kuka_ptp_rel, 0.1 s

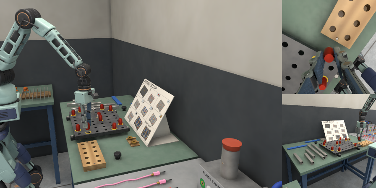R joints 38 32 7 109 -6 39 20, 426 -250 922, 0 -1 -100, -74 -68 0, 23. Torso joints 389. Base. Camera 215 -1489 1454, 37 88 -29, 92 -39 -1

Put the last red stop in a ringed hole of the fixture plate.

PTP_REL {A1 -1.60, A2 -0.04, A3 -0.06, A4 0.91, A5 -0.05, A6 -0.87, A7 1.65}
GRIP(0.3)
